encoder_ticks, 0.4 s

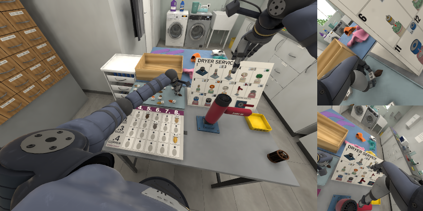R joints 99 18 -68 80 -118 97 -124, 622 -47 341, 0 0 -100, 100 0 0, 96, tips 15 -12 123, 21 106 124, 4 106 125, -13 107 122, -28 104 102. L joints 53 22 -42 69 33 -67 21, 709 185 20, 0 0 -100, -99 12 0, 12, tips 15 -29 124, 16 -67 126, 6 -44 74, -10 -40 66, -22 -39 60. Torso joints 661. Base. Head 27 49. Camera 120 36 549, 58 30 -75, 46 -89 0
3176,2249,1276,2963,701,3154,634,96,15,-12,123,21,106,124,4,106,125,-13,107,122,-28,104,102,2649,2298,1574,2828,2423,1283,2287,12,15,-29,124,16,-67,126,6,-44,74,-10,-40,66,-22,-39,60,661,0,0,2048,2361,2603

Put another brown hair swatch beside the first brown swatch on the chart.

3177,2249,1276,2964,701,3154,635,96,15,-12,123,21,106,124,4,106,125,-13,107,122,-28,104,102,2657,2310,1581,2855,2437,1256,2281,0,16,-35,123,16,-59,124,6,-44,72,-10,-40,64,-21,-39,59,661,0,0,2048,2361,2602
